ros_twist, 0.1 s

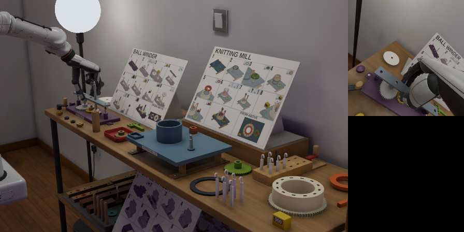R 592 224 87, 0 -5 -100, 100 2 0, 26, tips 21 43 176, 33 90 178, 9 90 178, -15 61 79, -31 59 72. Base. Camera -296 -1737 638, 54 79 -30, 82 -57 -2

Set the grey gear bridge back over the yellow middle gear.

twist: {linear: {x: 0.002, y: 0.002, z: -0.011}, angular: {x: -0.09, y: -0.05, z: 0.00}}
gripper: {position: 0.011}
thumb: {thumb_x: 0.000, thumb_y: 0.000, thumb_z: 0.000}
index: {index_x: 0.000, index_y: 0.000, index_z: 0.000}
middle: {middle_x: 0.000, middle_y: 0.000, middle_z: 0.000}
ring: {ring_x: 0.000, ring_y: 0.000, ring_z: 0.000}
little: {little_x: 0.000, little_y: 0.000, little_z: 0.000}
cmd_vel: {linear: {x: 0.000, y: 0.000}, angular: {z: 0.00}}
